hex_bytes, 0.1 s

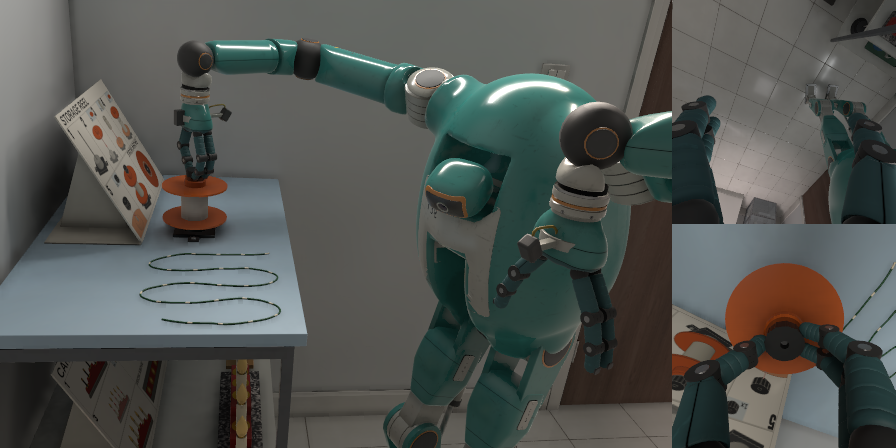R -271 412 1271, 0 100 0, 67 0 -75, 29, tips 0 -24 145, 12 23 147, -12 22 146. L 289 367 640, 0 100 0, -53 0 85, 126, tips 0 75 145, 12 -74 147, -12 -74 147. Base. Camera 554, 3 37 93, 100 -9 0

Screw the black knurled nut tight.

8008008007FF7F4AAAE44800800800800800800800800800800800800800800800000800800800800800800800800800800800800
